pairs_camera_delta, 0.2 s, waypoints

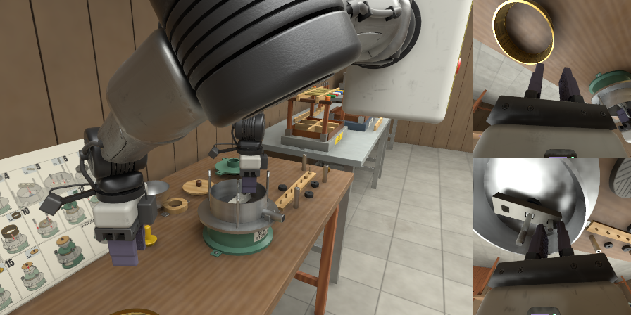R 35 82 873, -1 94 34, 1 -34 94, 19. L -175 152 509, 0 94 33, 1 -33 94, 30. Base. Camera 505, 1 -94 -34

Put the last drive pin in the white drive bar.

R: position x=+0 y=-4 z=-1 | L: position x=+0 y=+0 z=+0 rotation rx=+0.0 ry=-0.1 rz=-0.1 | base forward=+0 left=+0 turn_left=+0.0
